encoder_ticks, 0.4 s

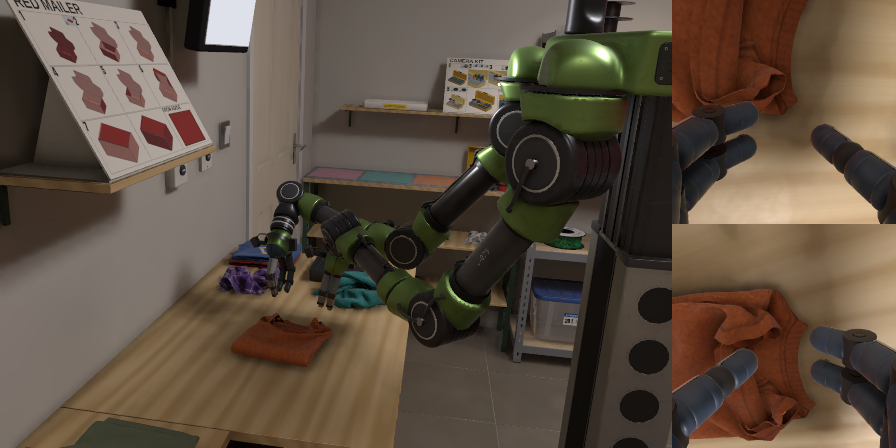R joints 19 32 75 48 -109 100, 626 -315 93, -3 11 -99, -20 -97 -10, 32, tips 0 -25 145, 12 24 146, -12 24 146. L joints -47 27 82 27 -67 129, 490 -280 93, 20 -15 -97, -6 -99 14, 32, tips 0 25 146, 12 -24 146, -12 -24 147. Torso joints 582. Base. Camera 266 1129 678, 14 -95 -27, -99 -16 4
2266,2408,2906,2600,804,3181,32,0,-25,145,12,24,146,-12,24,146,1511,2357,2976,2359,1281,3516,32,0,25,146,12,-24,146,-12,-24,147,582,0,0,2048

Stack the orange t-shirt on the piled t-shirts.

2226,2404,2941,2584,814,3234,32,0,-25,145,12,24,146,-12,23,146,1541,2332,3038,2367,1240,3529,33,0,25,146,12,-24,146,-12,-25,146,582,0,0,2048
